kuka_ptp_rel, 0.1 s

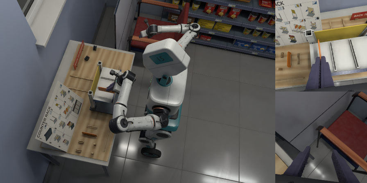R joints 93 120 -99 134 -124 76 73, 284 -572 154, 29 -41 -87, -81 -59 0, 60. L joints 130 29 -95 123 -84 86 94, 412 79 345, 51 2 -86, 2 -100 -1, 2. Torso joints 383. Base. Camera 175 748 1792, 3 -43 -90, -98 -20 7

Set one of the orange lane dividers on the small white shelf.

L: PTP_REL {A1 -0.66, A2 -4.43, A3 -0.03, A4 -2.95, A5 -0.49, A6 -0.26, A7 1.51}
L: GRIP(0.0)
